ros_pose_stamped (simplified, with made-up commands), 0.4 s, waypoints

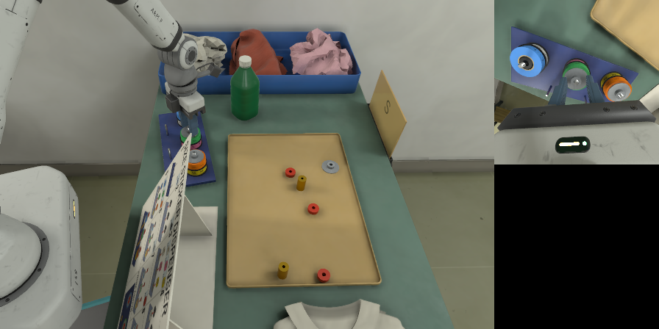R 457 317 74, 0 0 -100, 32 -95 0, 34. Base. Camera 365 -398 720, 22 62 -75, 95 -32 1
pose: {position: {x: 0.4568, y: 0.3175, z: 0.0736}, orientation: {x: 0.986, y: 0.164, z: 0.001, w: 0.002}}
gripper: {position: 0.0335}
base: {forward: 0.0000, left: 0.0000, turn_left: 0.000}

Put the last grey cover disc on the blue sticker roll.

pose: {position: {x: 0.4961, y: 0.2941, z: 0.1088}, orientation: {x: 0.986, y: 0.164, z: 0.001, w: 0.001}}
base: {forward: 0.0002, left: 0.0000, turn_left: 0.000}
